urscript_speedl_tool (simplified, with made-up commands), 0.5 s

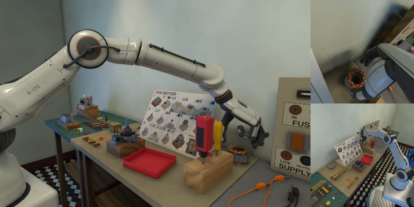R 334 277 704, 1 98 21, 96 4 -26, 94, tips 21 9 177, 34 124 178, 9 125 178, -14 57 94, -30 56 85. Base. Camera 366, 0 17 99, 100 1 0

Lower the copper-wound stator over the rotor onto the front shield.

speedl(in_tool([-0.001, -0.002, 0.003, 0.00, 0.00, 0.00]), a=5)
rq_move(79)
set_thumb([0.000, 0.000, 0.000])
set_index([0.000, 0.000, 0.000])
set_middle([0.000, 0.000, 0.000])
set_ring([0.000, 0.000, 0.000])
set_little([0.000, 0.000, 0.000])
set_base([0.000, 0.000, 0.000])
